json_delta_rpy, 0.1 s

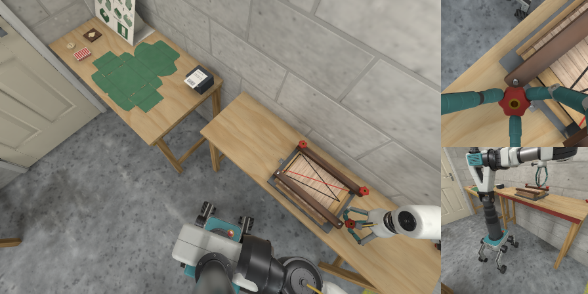R 278 -442 965, 0 0 -100, 100 -7 0, 30, tips 0 -21 197, 19 11 199, -18 11 198. Base. Head 20 69. Camera 102 8 1788, 34 13 -93, 34 -94 -1

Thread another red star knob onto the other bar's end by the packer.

{"arm": {"position": {"x": 0.6, "y": 0.0, "z": -0.5}, "rotation": {"roll": -0.1, "pitch": -0.1, "yaw": 0.1}, "grip": 0.29}}
